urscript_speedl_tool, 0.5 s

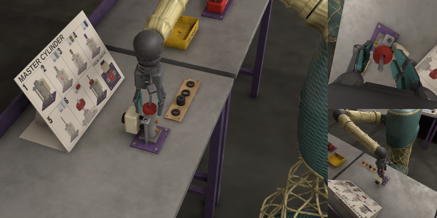R -46 1080 1211, 0 100 0, -99 0 17, 55. Base. Camera 1227, 0 67 74, 100 0 0

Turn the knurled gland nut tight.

speedl(in_tool([0.000, 0.001, -0.001, 0.00, -0.01, -1.95]), a=5)
rq_move(129)
set_base([0.000, 0.000, 0.000])
